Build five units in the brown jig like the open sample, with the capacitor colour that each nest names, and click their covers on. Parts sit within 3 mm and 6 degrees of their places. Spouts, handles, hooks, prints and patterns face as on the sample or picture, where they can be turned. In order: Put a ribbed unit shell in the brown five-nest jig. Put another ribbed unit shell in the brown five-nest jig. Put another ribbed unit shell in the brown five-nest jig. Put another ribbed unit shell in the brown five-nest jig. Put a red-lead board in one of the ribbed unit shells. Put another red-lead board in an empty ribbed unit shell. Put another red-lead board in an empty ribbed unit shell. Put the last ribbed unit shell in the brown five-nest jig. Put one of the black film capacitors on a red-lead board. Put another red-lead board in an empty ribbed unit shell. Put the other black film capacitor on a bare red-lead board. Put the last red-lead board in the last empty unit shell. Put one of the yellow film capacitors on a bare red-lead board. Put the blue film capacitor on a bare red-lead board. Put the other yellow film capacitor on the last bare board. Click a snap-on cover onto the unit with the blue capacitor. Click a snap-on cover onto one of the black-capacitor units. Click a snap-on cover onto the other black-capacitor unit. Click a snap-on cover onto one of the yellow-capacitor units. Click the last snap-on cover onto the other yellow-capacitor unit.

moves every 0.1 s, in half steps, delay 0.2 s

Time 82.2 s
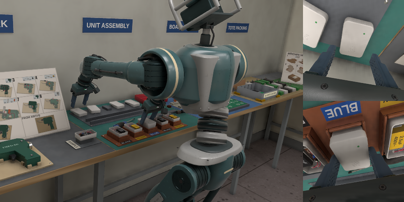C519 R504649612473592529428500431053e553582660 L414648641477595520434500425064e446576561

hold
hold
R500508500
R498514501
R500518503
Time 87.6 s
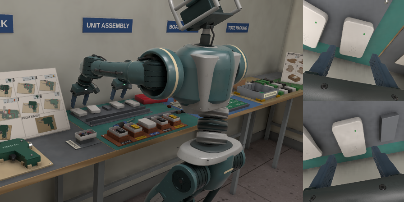C519 R460647687476594525429500430065e544579655 L414649641477595520434500425064e446576561

R500536500 L500538500
R502528499 L497528500
R500520500 L500520500
R500510500
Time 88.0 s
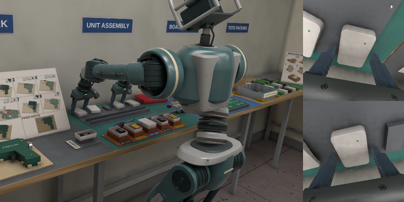C519 R460655687476594525429500430065e543583653 L414656642477595519434500425064e448580563

R500504500 L500504500
hold
hold
R500500500500500500479 L499500498500500500481
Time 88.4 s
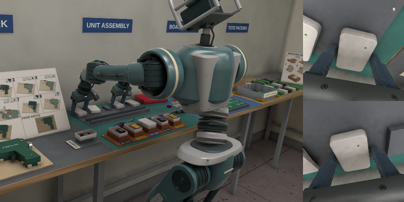C519 R460657687476594525429500430065e542584652 L414658642477595520434500425064e449582563

hold
hold
hold
R500498500 L500496500
